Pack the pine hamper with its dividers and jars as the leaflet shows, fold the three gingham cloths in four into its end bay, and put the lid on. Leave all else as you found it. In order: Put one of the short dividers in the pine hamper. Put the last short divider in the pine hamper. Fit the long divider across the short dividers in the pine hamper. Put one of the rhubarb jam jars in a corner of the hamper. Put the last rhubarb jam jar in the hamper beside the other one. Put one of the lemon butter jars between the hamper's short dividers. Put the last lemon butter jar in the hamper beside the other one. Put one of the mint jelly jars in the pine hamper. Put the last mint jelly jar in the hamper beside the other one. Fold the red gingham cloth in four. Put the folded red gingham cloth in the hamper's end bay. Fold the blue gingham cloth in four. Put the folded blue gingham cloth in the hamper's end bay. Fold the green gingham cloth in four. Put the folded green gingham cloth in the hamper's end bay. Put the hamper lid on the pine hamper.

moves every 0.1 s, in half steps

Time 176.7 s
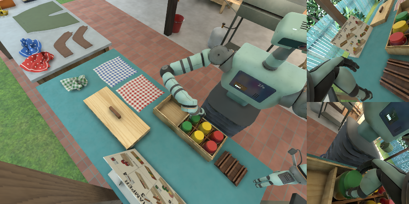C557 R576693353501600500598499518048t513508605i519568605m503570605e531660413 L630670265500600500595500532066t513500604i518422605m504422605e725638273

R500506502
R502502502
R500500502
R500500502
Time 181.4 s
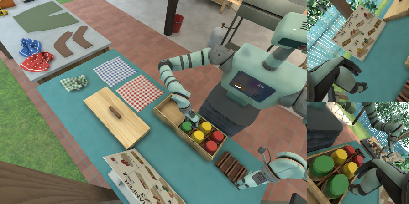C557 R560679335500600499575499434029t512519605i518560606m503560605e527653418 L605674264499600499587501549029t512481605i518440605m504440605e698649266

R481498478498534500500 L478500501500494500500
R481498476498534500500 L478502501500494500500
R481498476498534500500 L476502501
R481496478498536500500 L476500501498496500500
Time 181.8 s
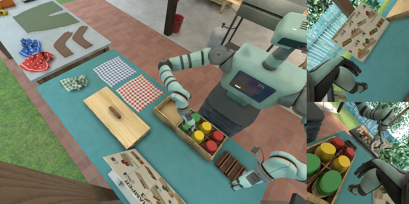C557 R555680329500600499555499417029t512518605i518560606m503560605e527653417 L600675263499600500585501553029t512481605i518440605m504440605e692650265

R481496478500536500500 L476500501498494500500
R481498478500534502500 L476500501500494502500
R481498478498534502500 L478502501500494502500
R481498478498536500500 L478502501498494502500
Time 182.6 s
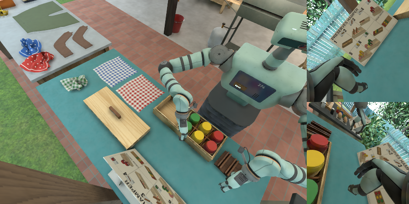C557 R546680319500600498504498400029t512518605i518560606m503560605e527653412 L589677263499600499580501560029t512481605i518440605m504440605e679652266

R481498478500536502500 L478500501498494502500
R481498478500534500500 L476500501500494500500
R481498478498534500500 L476502501500494500500
R481496476498536500500 L476502501498496502500
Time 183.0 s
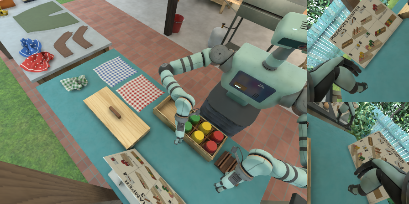C557 R541680313499600498478498403029t512518605i518560606m503560605e528652407 L583678263499600499577501564029t512481605i518440605m504440605e674653267

R481496478498536502500 L476500501498496502500
R481498478498534502500 L478500501500494500500
R481498478500534500500 L478500501500494500500
R481498476500534500500 L476500501498494502500
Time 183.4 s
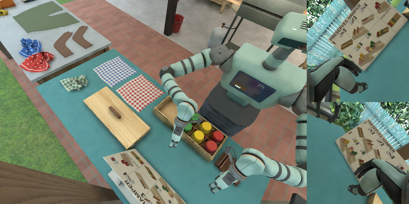C557 R537680308499600498452498412029t512518605i518560606m503560605e529652400 L577679263499600499574502567029t512481605i518440605m504440605e668653268

R481496478498534502500 L478500499498494502500
R483496480498532502500 L480502501500494500500
R488498484500526500500 L484500500500496500500
R492498489500518500500 L488498502
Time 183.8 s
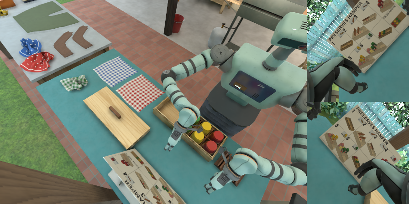C557 R532680303499600498433498426029t512518605i518560606m503560605e531651393 L573680262498600498571502570029t512481605i518440605m504440605e663653270

R495496495498512502500 L494498503498498502500
L498498502
R502496500500502500500
hold
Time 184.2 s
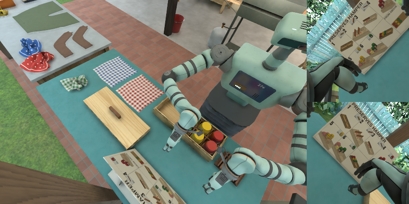C557 R532680302498600498429497430029t512518605i518560606m503560605e532651391 L571680262498600498571503571029t512481605i518440605m504440605e662653270

hold
hold
B499496500
B497490500
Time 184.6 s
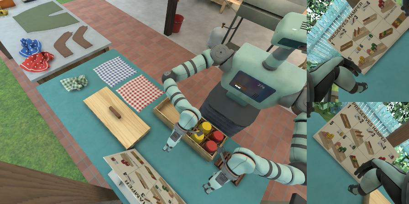C557 R531680302498600498429497430029t512518605i518560606m503560605e531651392 L571680262497600498571503571029t512481605i518440605m504440605e662653271

R499496506 B495482500
B493475500
B491468500
B489462500
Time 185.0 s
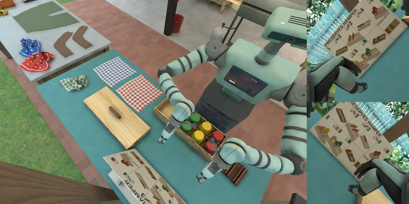C557 R525680314498600498429497430029t512518605i518560606m503560605e526651401 L564680274497600498571503570029t512481605i518440605m504440605e656653280

B488456500
B486450500
B484445501
B483441501
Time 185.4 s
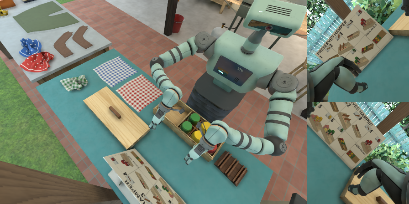C557 R513680333498600498429497430029t512518605i518560606m503560605e514651420 L553680293498600498571503571029t512481605i518440605m504440605e645653299

B483438500
B482435500
B481433500
B480432500
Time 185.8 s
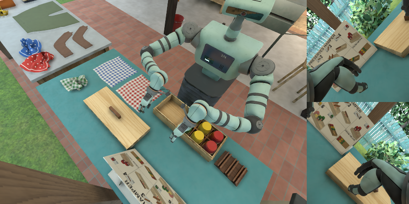C557 R497680359498600498429497430029t512518605i518560606m503560605e499651445 L537680319498600498571503571029t512481605i518440605m504440605e629653324

B480432500
B481433500
B482434500
B482436501
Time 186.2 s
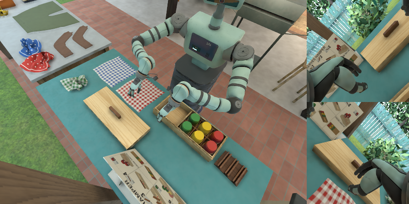C557 R480680385498600498429497430029t512518605i518560606m503560605e482651471 L521680345498600498571503571029t512481605i518440605m504440605e613653350

B483439501
B484442500
B485446500
B486452500
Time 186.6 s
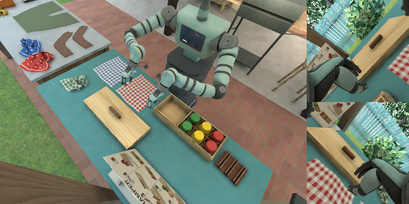C557 R467680407498600498429497429029t512518605i518560606m503560605e468651494 L507680367498600497571503571029t512481605i518440605m504440605e599653373

B488458500
B490464500
B491470500
B493477500
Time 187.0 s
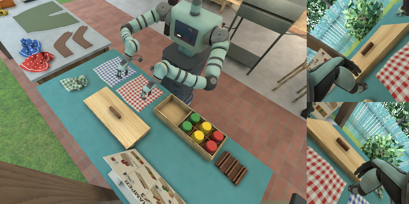C557 R459680420498600498429497429029t512518605i518560606m503560605e460651508 L499680381498600498571503571029t512481605i518440605m504440605e590653388

B496484500
B498492500
R504498497
hold
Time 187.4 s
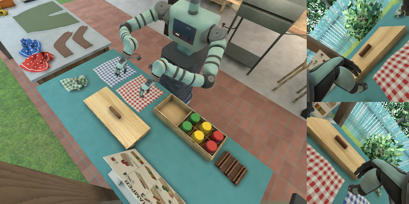C557 R457680423498600498429497429029t512518605i518560606m503560605e457651512 L497680383498600498571503571029t512481605i518440605m504440605e588653392

hold
hold
hold
hold
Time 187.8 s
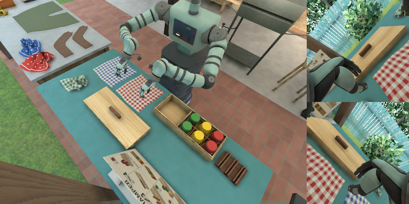C557 R457680423498600498429497429029t512518605i518560606m503560605e457651512 L497680383498600498571503571029t512481605i518440605m504440605e588653391

hold
hold
R500504500 L500504500
R496512499 L496512499
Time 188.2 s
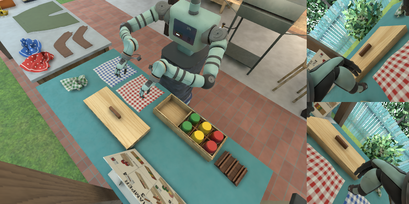C557 R457681423498600498429497429029t512518605i518560606m503560605e457652512 L497681383498600498570503571029t512481605i518440605m504440605e588654392

R491524495 L491524495
R487538492 L487536492
R482548488 L482548488
R480554487 L480556487
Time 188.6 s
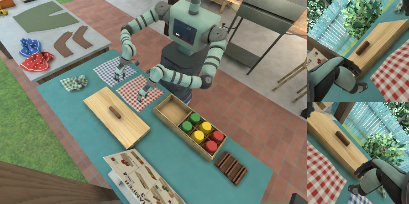C557 R453691420498600498429498429029t512518605i518560606m503560605e459655512 L493691380498600498571503571029t512481605i518440605m504440605e586657394

R480556489 L482558486
R482554488 L482554486
R485550492 L485548490
R489544495 L491544493
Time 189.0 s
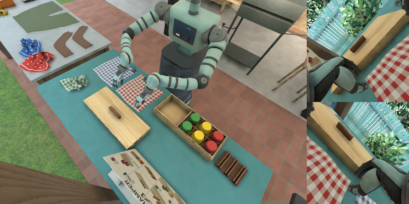C557 R449703418498600498429498429029t512518605i518560606m503560605e462660510 L489703377498600498571503571029t512481605i518440605m504440605e582661397

R496536499 L496538499
R500530500 L500532500
R500526500 L502526500
R502520502 L500520502
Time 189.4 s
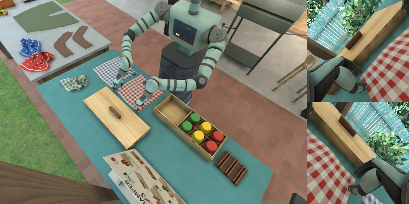C557 R449710417498600498429497429029t512518605i518560606m503560605e464663510 L489710377498600498571503571029t512481605i518440605m504440605e582664399

R502514502 L500512502
R502506502 L502506502
R502500502
hold
hold
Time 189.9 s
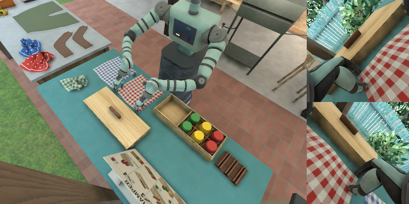C557 R449712417498600498429497429029t512518605i518560606m503560605e464664510 L489712377498600498571503571029t512481605i518440605m504440605e581665400

R500496502
hold
R500498502 L500498502
R502500502 L500500502
R502502502 L502502502
R502502502 L502502502
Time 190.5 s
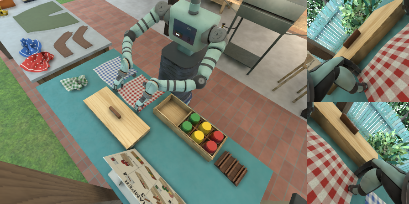C557 R449713417498600498429497429029t512518605i518560606m503560605e464664510 L489713377498600498571503571029t512481605i518440605m504440605e581665400

R502502502 L502502502
R500504502 L502502502
R500504502 L502502502
R502504502
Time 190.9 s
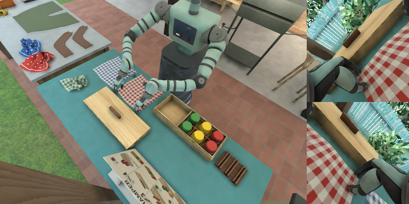C557 R449714417498600498429497430029t513519604i518560606m503560605e465664510 L489714377497600498570503571028t513481604i518440605m504440605e581665400

L500504500t500501500
R500504500
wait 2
L502502502t501501500
Rt501500500
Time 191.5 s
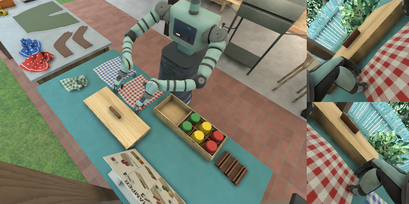C557 R449714417498600498429497430030t512518604i518560606m503560605e465664509 L489714377498600498571503571028t513481604i518440605m504440605e581665401

hold
L500502500
Lt500502501
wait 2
Ri500498500 Lt500499500
Rt501509498i500493498m500497499 Lt501491498i500505499m500502499
Rt502518496i499488497m500494499 Lt500498499i500501500m499500500
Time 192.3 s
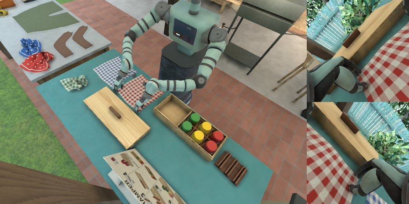C557 R449714417498600498429497430023t513522603i518555604m503559605e465664509 L489714377498600498571503571024t513478604i518442605m504441604e581665401

Rt502523494i499486496m500492498 Lt501491498i500504499m500502500
Rt503524490i499485494m501491497 Lt500501501i500500501m500500501
Rt501514494i500490496m501493498 Lt500498500i500502500
R502500502t500505499i500494499m500497500 Lt501488497i500509498m500505499
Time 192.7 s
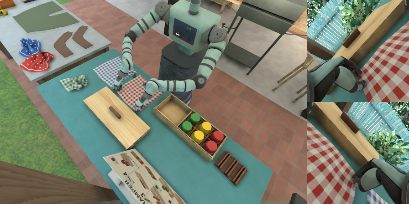C557 R449715417498600498429497430000t514541598i517546602m504549602e465665509 L489714377498600498571503571020t513475603i518444605m504442605e581665400

Rt500496503i500499501m500501502 Lt502477492i499516495m500509497
R502500502t499482506i501512503m499507503 Lt502481493i500513496
R502496502i501514503 Lt499512504i500492503m500498502
Ri501515503m500508502
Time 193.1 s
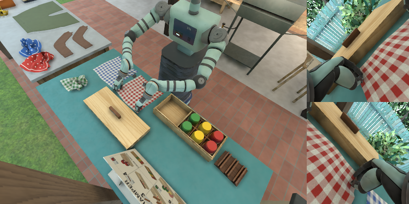C557 R449714417498600498429497429010t513530603i518553604m503553604e465665510 L489714377498600498571503571000t514462600i518452603m504449603e581665401

Rt500490502i500510502 Lm500495502
Rt500491502m500501501 Lt499510502i500494501m500497501
Rt500491502m500499500 Lt499509501m500497500
Lt499509501i501497500m500499500
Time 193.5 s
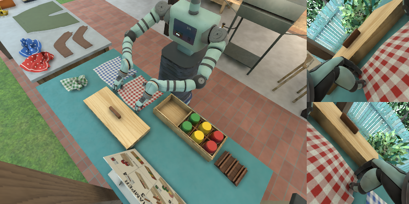C557 R449714417498600498429497430023t513524604i518562606m503557605e465664509 L489714377497600498571504571019t513475604i517443606m504443605e581665401

Rt499492501i500499500 Lt500508501i501500500
Ri500495499 L502500502t500507501i500501500m500501500
Lt500507501
Ri500496499
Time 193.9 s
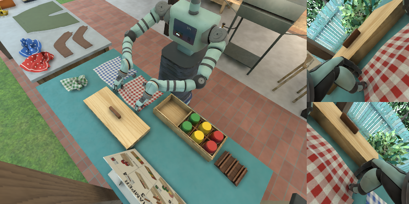C557 R449714417498600498429497430023t513521604i518558605m503556605e465664509 L489714377498600498571503571023t513479604i518443606m504444605e581665400

Ri500498500
Rt500496501 Lt500503501
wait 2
R500504502 Lt500497500i500502500m500502500
Rt500497501 L502502500502500498500t500495499i500504499
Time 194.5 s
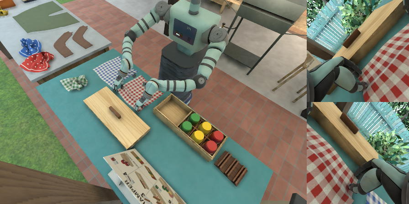C557 R449714417498600498429497430023t513521605i518556605m503556605e465664509 L489714377498600498571503571023t513479605i518444606m504444605e581665400

R502504502502500500500 L500504500505500495500t500498500i500502500m500501500
R502504502502500498500 L500502500505500495500t500496499i500503499m500501499
R500506500502500498500t500497500 L500502500504500497500t501490498i500506499m500503499
Lt502485495i500509497m500505498
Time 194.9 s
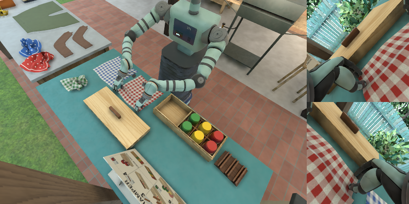C557 R449714417499600499429499429022t512522605i518556605m503556605e465664509 L489714377500600501571499571017t513476604i518447605m504446605e579664401

R502504502 Lt501488497m500504499
L502502502t500496499i500503499
Rt500499500 Lt499502501i500500501m500500501
L502502500t499504501i500499501m500499501
Rt501499501 Lt499504501m500499501
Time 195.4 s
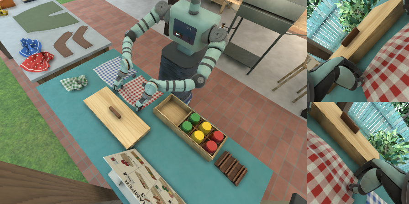C557 R449714417499600499429499429023t512521604i518556605m503556605e465664509 L489714377500600501571499571004t513468602i518453604m504451604e580664401

Lt500504501i500498501
R500504502 Lt500503501i500497501
R500504502t501499500 Lt500503501m500498501
Lt500503501
Rt500502500i500499500 Lt500500501i500498501m500499501
Rt501509498i500495498m500498499 Lt500497500i500500501m500500501
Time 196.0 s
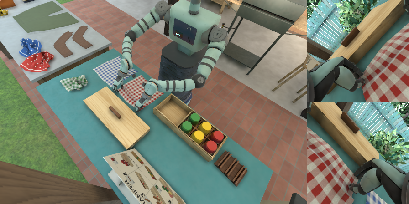C557 R449714417500600499429499429022t513522605i518556605m503556605e465664509 L489714377500600501571499571006t513470603i518453604m504450604e579664401

Rt501516496i500491498m500496499 Lt500498500
Rt502519493i500489496m500494498 Lt500499500
Rt502519492i499488496m500493498 Lt500497499i500502499m500501500
R502502502t502515493i499489496m500494498 L502504502t500496499i500502499m500501500
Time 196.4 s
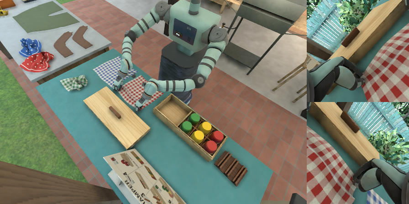C557 R449715417499600499429499429000t514537600i518546603m504551603e465664509 L489714377500600501571499571004t513469603i517454604m504451604e579664401

R502502502t501509496i499492497
R502496502t500487505i501506502m500505502 L502496502
Rt501495503i500500501m500502502
R500498500t502505498i500494498m500498500 L500498500m500501500
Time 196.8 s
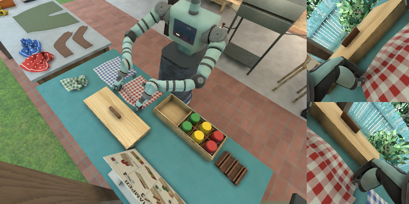C557 R449714417499600499429499430002t513534602i517547603m503550604e465664509 L489714377501600501571499571001t513467603i518454604m504452604e580664401

Rt502515494i500491497m500494499
Ri500492497 Lt501498499i500502500
Rt499488503i500507502m500505502 Li500501500
Rt500488504i500507502m500505502 Li500502500
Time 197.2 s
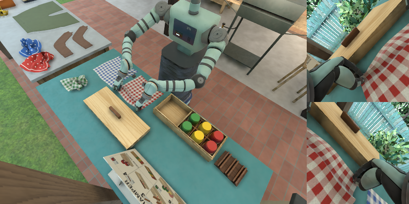C557 R449714417499600499429499430000t513538601i518546603m503546603e465664509 L489714377501600501571499571000t513467603i518455604m504453604e579664401

R502496502i500508503 Lt502487495i499508496m500504498
R500496502t500495502m500503502 Lt503476488i499516492m500508496
R500492502502500498500t500496501i500505502m500501501 Lt505471483i499520489m500509495
R500490500i500505501m500502500 Lt505471483
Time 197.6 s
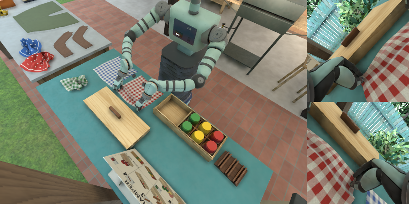C557 R449714417500600500429500429012t513528604i518553606m503551606e465664509 L489714377501600501571499571000t512465602i517455604m503457602e579664401

R502490500502500500500t500493500i500508500m500507500 Li500521489m501507497
R502492502502500500500t500490500i500508499m500510500 Lt505471482i499522488
R503494504i500505499 Lm501507497
R503496504 Lt505470482i499523488
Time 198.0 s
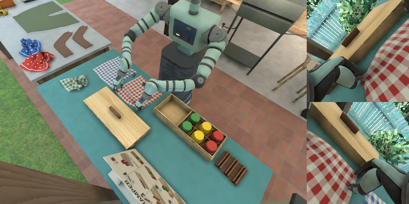C557 R449713417500600501429501430029t513519605i518561606m503560605e465663508 L489714377501600501571499571000t513464602i518455604m505458603e579664401

hold
R505496503 Lm499508496
Lt505469481i498523487
Lm500508496
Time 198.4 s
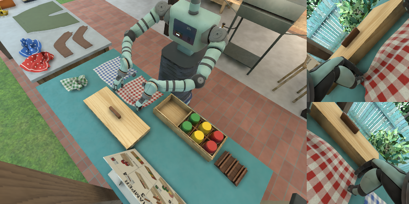C557 R449712417501600501429501430031t513517604i518561606m503561605e465663509 L488714377501600501571499571000t512464603i518455605m502459602e579664401

R502498502 Li498524487
hold
Lm501508496
Lt506469481
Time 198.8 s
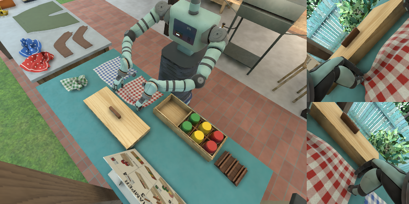C557 R449713418501600501429501430032t513517604i518561606m503561605e465663509 L489714377500600501571499571000t512464603i518456605m504459603e579664401

R502496502
hold
Li497524486m499509495
hold
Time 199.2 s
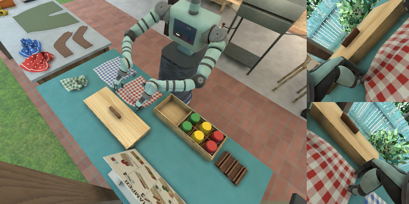C557 R449712418501600501429501430032t513517604i518561606m503561605e465663509 L489714377501600501571499571000t512463603i518456605m505458604e579664401

hold
hold
R500496498t500499500i500501500m500501500
R499496492t500498500i500502500m500502500
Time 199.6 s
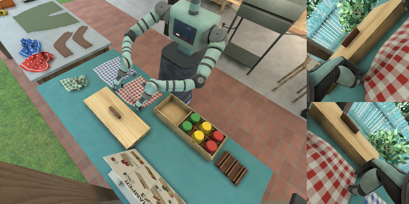C557 R449712417501600501429501430032t513517604i518562606m503561605e465663509 L489714377501600501571499571000t512463602i518456605m503459604e579664401

R496498488
R496498486500498500500
R496498488
R499500494
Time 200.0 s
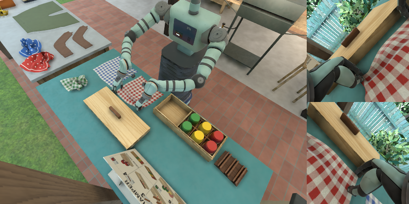C557 R448713414501600501430501429035t513516604i518563606m503563605e466663506 L489714377501600501571499571000t512463603i518456605m503459604e579664401

R502502500
R502502502
R500502502
hold
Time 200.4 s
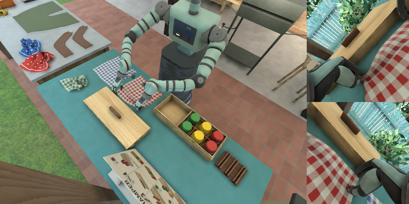C557 R448714414501600501430501429035t513516604i518563606m503563605e466663505 L489714377501600501571499571000t512463602i518456605m503459604e579664401

R502498500
R502498500
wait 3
Rm500501500
hold
hold
R502500502
R502502502
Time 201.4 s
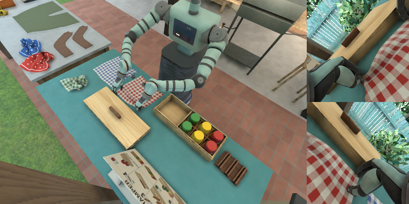C557 R448714414500600501430501429035t513515604i518563605m503563605e466663505 L489714377500600501571499571000t512463602i518456605m503459604e579664401

hold
R502504500
hold
R502504502
Lt506470481
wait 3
Rt500502500i500499500
Rt501510499i500493499m500497500
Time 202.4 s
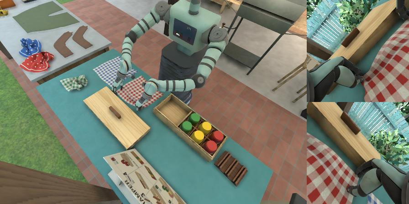C557 R448714414500600500430501429035t512516604i517563605m503563605e466663505 L489714377501600501571499571000t512462602i518456605m503459604e579664401

Rt502518496i500488498m500495499
Rt502520495i500486497m500493499
Rt501518495i500488497m500493499
Rt500508498m500495500
